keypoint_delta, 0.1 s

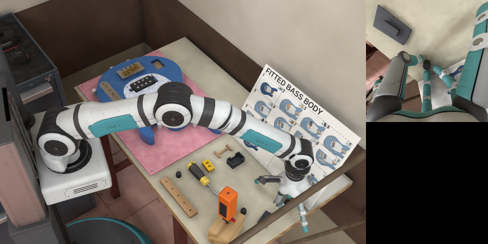R 319 1343 858, 0 100 0, 82 0 58, 30, tips 0 -23 147, 113 -36 129, 13 18 147, -14 19 147, -113 -37 129. Base. Camera 1354, -1 74 67, 100 2 0

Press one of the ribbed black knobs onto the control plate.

R500502500504500503496500498t500500500i500500500m500500500r500501501l500500500 B500500500
